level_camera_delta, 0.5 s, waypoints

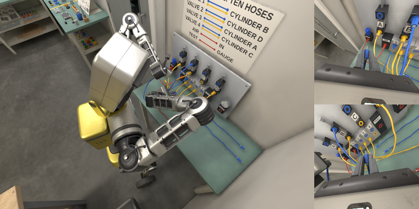R 67 736 540, 60 54 59, 36 48 -80, 15. L 23 690 716, 21 60 77, 76 40 -51, 15. Base. Camera 986, -4 84 53, 100 5 0

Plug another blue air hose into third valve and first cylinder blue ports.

R597561574509477506485 L545486549515534510486 B500500500
